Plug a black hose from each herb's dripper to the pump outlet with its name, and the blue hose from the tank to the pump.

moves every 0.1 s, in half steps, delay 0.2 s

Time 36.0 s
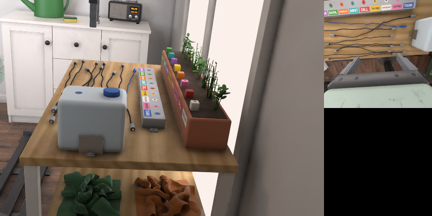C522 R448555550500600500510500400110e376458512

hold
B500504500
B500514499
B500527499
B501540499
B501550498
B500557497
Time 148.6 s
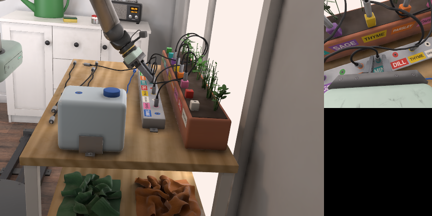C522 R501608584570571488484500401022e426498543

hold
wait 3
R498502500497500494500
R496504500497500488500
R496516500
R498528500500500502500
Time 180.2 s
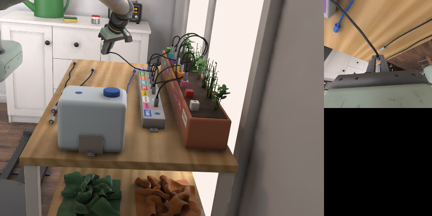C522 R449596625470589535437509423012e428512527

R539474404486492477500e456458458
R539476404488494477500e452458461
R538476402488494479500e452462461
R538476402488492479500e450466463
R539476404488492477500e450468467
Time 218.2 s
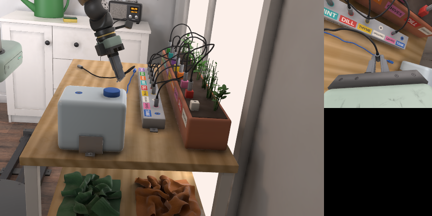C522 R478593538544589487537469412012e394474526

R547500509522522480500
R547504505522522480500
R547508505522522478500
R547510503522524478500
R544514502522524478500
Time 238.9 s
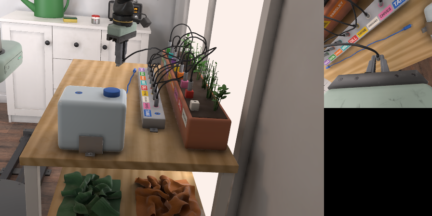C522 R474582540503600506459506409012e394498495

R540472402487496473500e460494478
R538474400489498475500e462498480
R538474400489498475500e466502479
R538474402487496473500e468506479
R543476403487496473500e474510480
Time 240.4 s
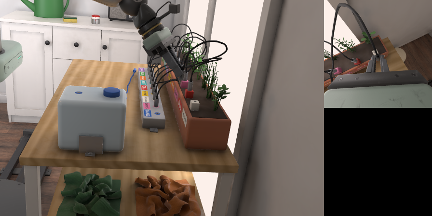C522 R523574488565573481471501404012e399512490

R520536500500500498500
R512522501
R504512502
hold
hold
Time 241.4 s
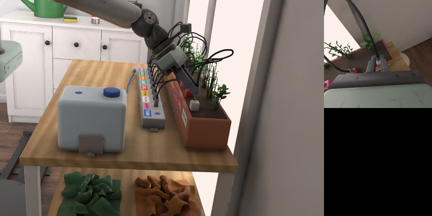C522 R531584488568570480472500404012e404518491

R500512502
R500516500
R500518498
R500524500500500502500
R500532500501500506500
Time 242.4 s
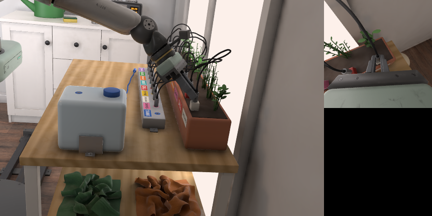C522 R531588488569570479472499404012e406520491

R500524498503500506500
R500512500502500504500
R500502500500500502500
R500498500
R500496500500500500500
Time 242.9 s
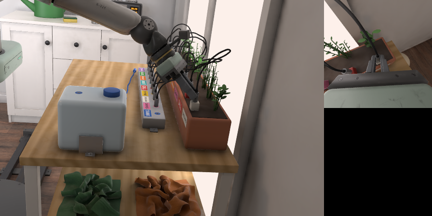C522 R531588488569570479472499404012e405519491

hold
hold
R500496498500500500510
hold
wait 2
R498498502
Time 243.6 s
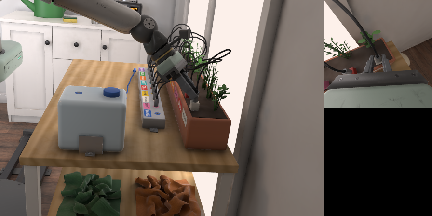C522 R531587488568570480472499404022e405519491

R486488505
R471474507e473476489
R452464505495494507500
R442464502489488513500
R443472498486480519500
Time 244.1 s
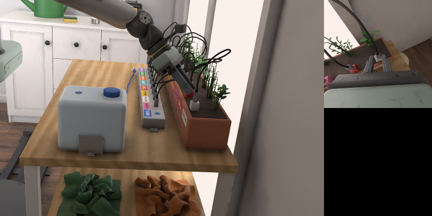C522 R525582489567571479474497404022e400514490

R449482491484478524500
R453488491482476526500e475486492
R455490492482476526500
R453492491482476524500
R451494495482476524500
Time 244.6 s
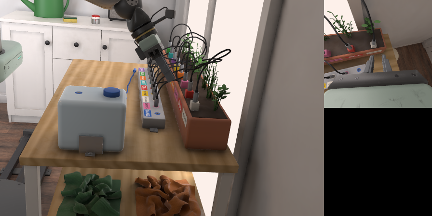C522 R509576487554582481499477403022e391506488

R452500503482478526500
R455504509480478526500
R457510516480476524500e497488506
R460514520482476524500
R466520525482476526500
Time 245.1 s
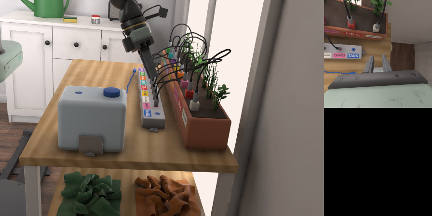C522 R498577489541588476525464410022e388501490

R473520531482476526500
R475522533482478526500
R475522531482478524500
R475522533482476524500
R475524533480476524500e526500518
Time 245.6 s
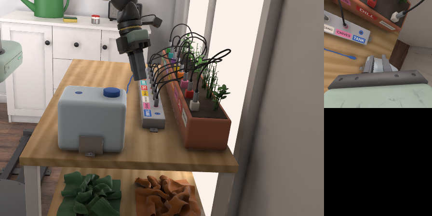C522 R490582497525592469553460425022e393498494

R475522533480476524500
R475524533482478526500
R475522533482478526500
R477522532482476524500
R475522533482476524500
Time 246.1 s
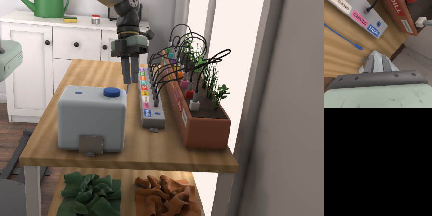C522 R482589506511589456579465449022e400498500

R475524533482478524500
R477526530480478524500e535512525
R479528528480476526500e534518523
R482534524482476526500
R484538520482476524500
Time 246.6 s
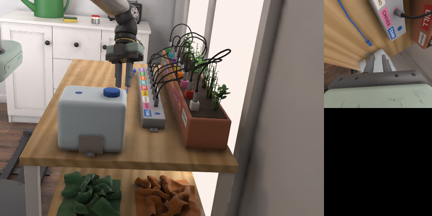C522 R477595514503582443593477471022e409500507

R485542514482476524500
R489544507482478524500
R496546498484482520500e536538517
R498546496487486515500e529538509
R500536496495490509500e519528504
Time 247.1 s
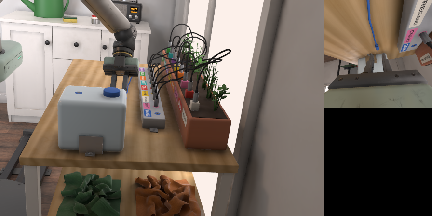C522 R474607517499572431600496494022e419508514

R500522496498496504500
hold
hold
hold
R500500500
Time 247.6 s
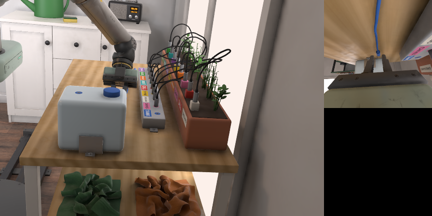C522 R473613516499570429600500498022e422512514

hold
hold
R501506488
R501514474
R500522464
R500526464
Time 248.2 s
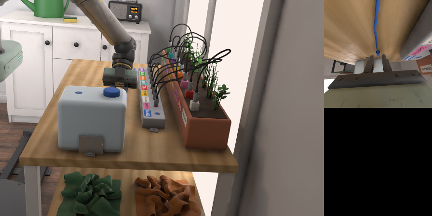C522 R474615512499570429600500498022e421512513

R499524474
R501520488e499516488
R500512496
R500504498
hold
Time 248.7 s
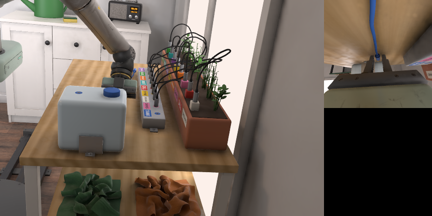C522 R473619508499570429600500498022e421516510

hold
R500500498502498500477
hold
R500500500500500500500
hold
R500490504
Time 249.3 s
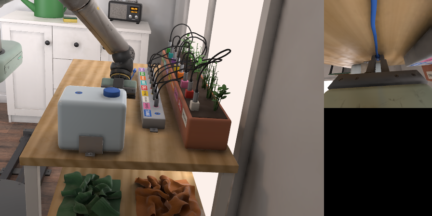C522 R473619507499571430600500499012e421516510

R501474506500500498500
R501458510503506492500
R501450510509516485500
R503450506512524479500e470466485
R502456504516526474500e468472479
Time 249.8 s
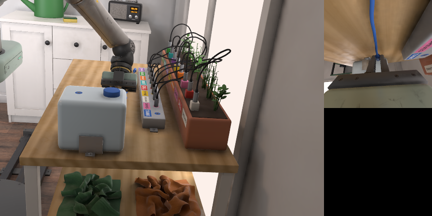C522 R474611509500573431600494493012e418510511

R502458502516526474500e466470481
R502458500514524475500e464470483
R502458496514524475500
R501458494514524477500
R499458494516526476500
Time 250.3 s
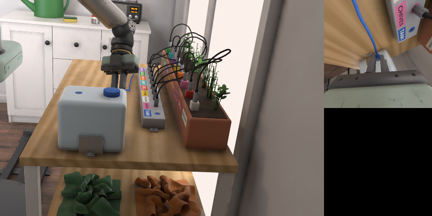C522 R474599510504581441591473468012e408501506

R499458492516526474500
R497458488514524475500e456472482
R497460488514524475500e456476482
R499460488514526475500
R497458490516524474500
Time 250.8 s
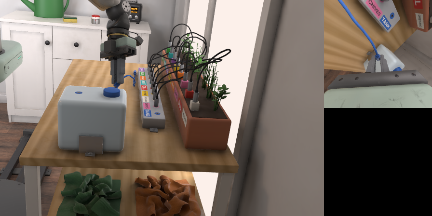C522 R474588507511587451572459444012e396493502

R497458488516524474500
R494460484514526477500
R492462485514526477500e451480491
R490462481514524475500
R487468475516524474500
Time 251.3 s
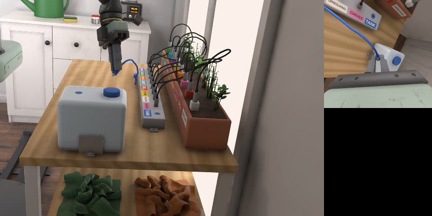C522 R473577504521589459545454423012e383486500

R485472471516524474500
R483476468514524475500
R481482466514526475500
R480488464514526475500e449492491
R478492464514524475500
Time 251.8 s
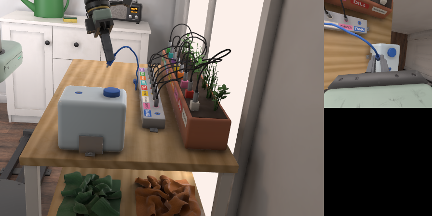C522 R468570496534587464514458410012e368480499

R478498462514524475500
R478502464516524474500
R478504464516524474500
R476504464514524477500
R476504464514524477500e459504490
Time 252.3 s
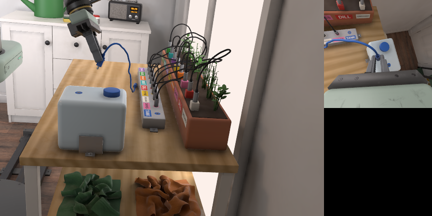C522 R462569486547582466483471406012e355479497

R476506464514526475500e458510486
R477510466516526474500e460518480
R479514468514524475500e459528472
R479522468512522477500
R481532472510518481500
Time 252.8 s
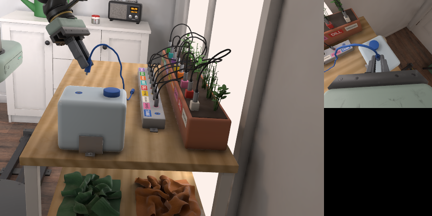C522 R456571476557574464456490411012e344483493

R488534479507512489500
R493526487504506496500
R495516494
hold
hold
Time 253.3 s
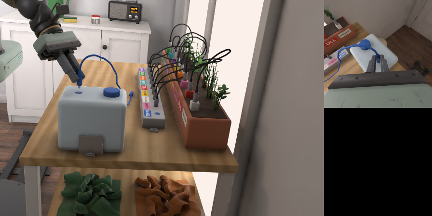C522 R452578471560570462447500415012e339492485

hold
hold
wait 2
R500504502
R502508502
R502512500
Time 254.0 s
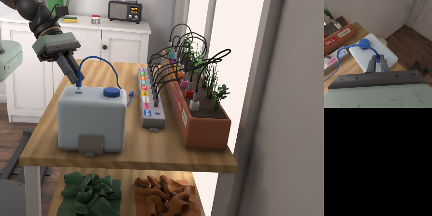C522 R452578471560570462447500415012e339493485

R500512500
R498514500
R500518500502500500500
R500524500502500502500
R500532500504500504500
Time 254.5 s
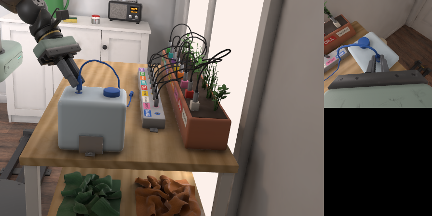C522 R453581472561570462448500415012e339496482

R500538500505500506500
R500544500507500507500
R500544500507500509500
R500548500
R500538500
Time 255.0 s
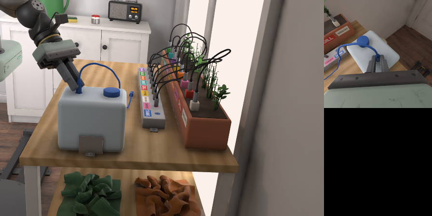C522 R453583471561570462448500415012e340498481

R504504498500500500500
hold
hold
hold
hold
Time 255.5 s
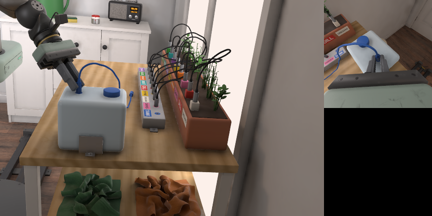C522 R453583471561569462448499415012e339498481

R504504498500500500510
hold
hold
hold
R498498500
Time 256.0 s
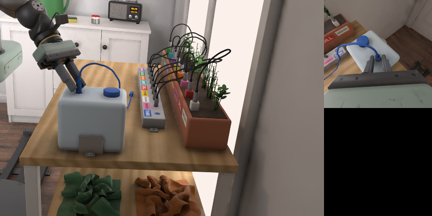C522 R453584471561569462448499415022e340498481

R489488507
R477474516
R467460531506504503500
R463456548515508507500
R478470562521512510500
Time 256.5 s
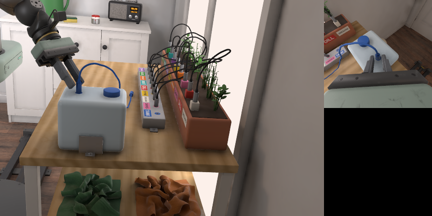C522 R450580474561570462447500415022e336492486

R499492568527516511500
R515508571530518515500
R517512571532518515500e550496497
R519514570532518515500e547510487
R519516568532520515500e549516483
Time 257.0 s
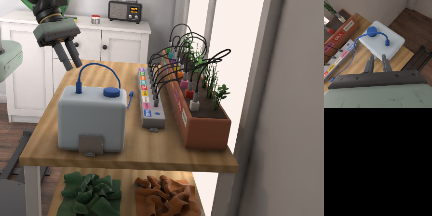C522 R448575491548583472435512425022e344481494

R521514570531518513500e549520483
R521514568531518513500e549522483
R519514568532518515500e551524483
R521514568530518515500e551528483
R519512568529518513500e549530483
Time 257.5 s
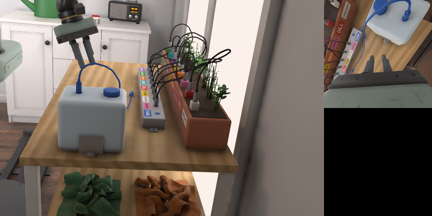C522 R453579510533594492421523443022e357486490

R519512568531518513500e547532483
R521512568531520513500e547534485
R521514568531520513500e547536487
R521514570529518513500e547536489
R521512568530518515500e545538489
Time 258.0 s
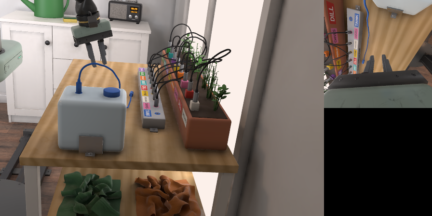C522 R459583529521597515409525466022e370495486

R521512568532518515500e543542490
R519512568531518513500e541542490
R519512568531518513500e539544490
R521514568531518513500e537546492
R520518564531518513500e537550492
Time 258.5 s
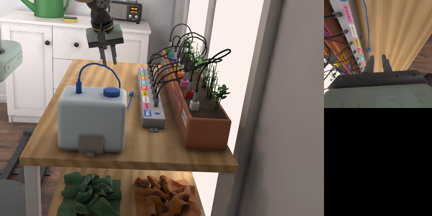C522 R465586550513590542402518491022e382506483

R520524562529520513500e535554492
R517534555529520513500
R513546547529518513500
R510552535525514510500
R506554523519510506500
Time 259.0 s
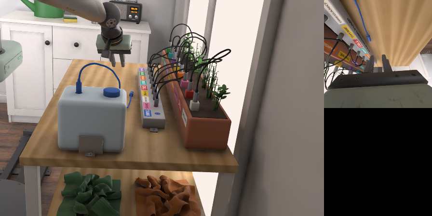C522 R470593565512578562401506511022e392522481

R503542512510506503500e507548491
R500526504
R500512502
R500504502500500500500
hold
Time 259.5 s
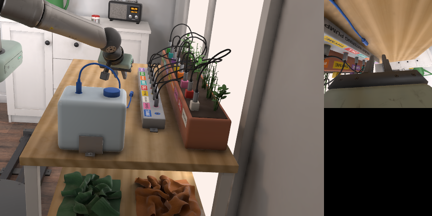C522 R471604570513571570402500518022e394532479

hold
hold
R511496491500496500500
R524492480500492500500
R539492470500488500500
R545496467500484500500
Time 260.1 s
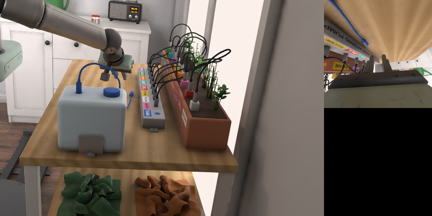C522 R473604568511570570401500516022e395534480

R538512480498482500500
R524528496498486500500e532534517
R511530505500492500500
R504520504500496500500
R500510504
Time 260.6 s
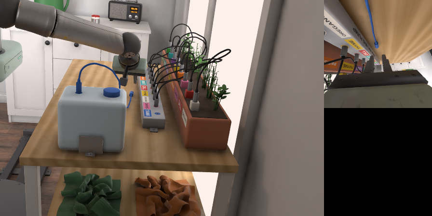C522 R482607563501571571400500502022e403542483

hold
hold
hold
hold
R501502510
R500506522
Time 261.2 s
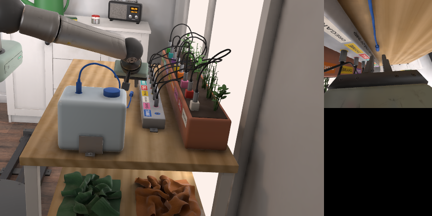C522 R482609564501571570400500501022e403542484

R500520524
R500534516
R501538510e506526503
R501534506500502500500e504528502
R499528506e504522502
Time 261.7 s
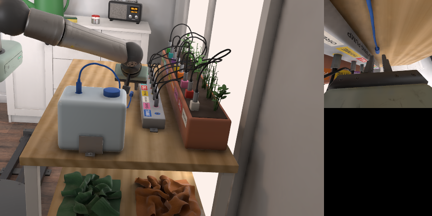C522 R482615569501571570400500501022e406545486

R498522504e504512502
R500512502e504506504
Re502502498
hold
hold
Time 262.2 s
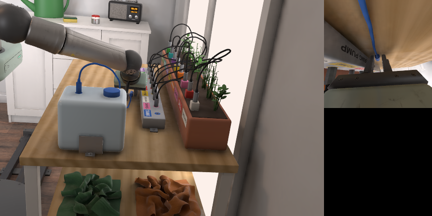C522 R482619569501571571400500502022e407549486

R502500500500500500478
hold
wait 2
R500498500
R500482496
R501462488498498498500
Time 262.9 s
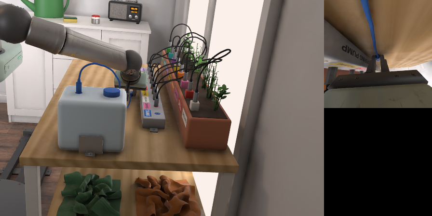C522 R482619569501571571400500502012e407549486

R502448476491492491500
R503444466483484486500
R504450457476480482500
R505460453474480480500e488446501
R505472449474480480500
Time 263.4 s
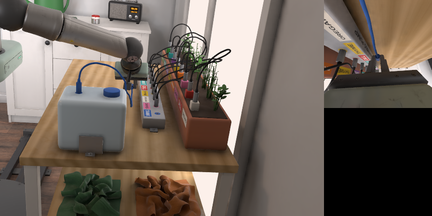C522 R482608563502577564400507493012e405535486

R505480445474480480500
R505484445474480480500
R503488445474480480500e482466498
R505488445474480480500
R505488445474480478500
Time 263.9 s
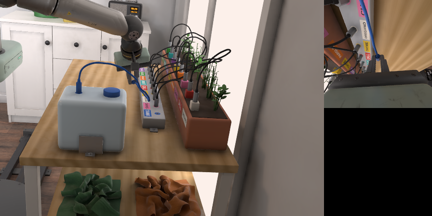C522 R483601549507590544407521471012e400524486

R503486445474478478500
R503488445474480480500e476470496
R503488445474480480500e475476494
R503488445474480480500
R501488448474480480500
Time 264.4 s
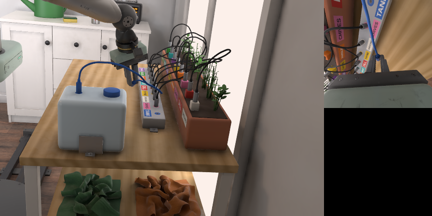C522 R484598534518596523420528448012e394515485

R503488445474480480500
R501488448476480478500
R501488448476480478500e465478493
R503488447474480480500e469482495
R507492449474480480500e476484496
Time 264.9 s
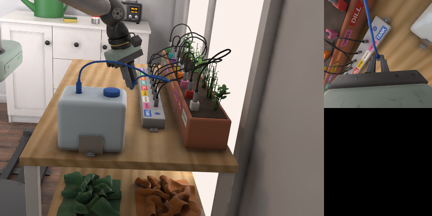C522 R485595519535594505438527427012e385507484

R520496458474480478500e488488501
R535502470474480478500e504498504
R545510489474480480500
R551514503474480480500
R551518511474480480500
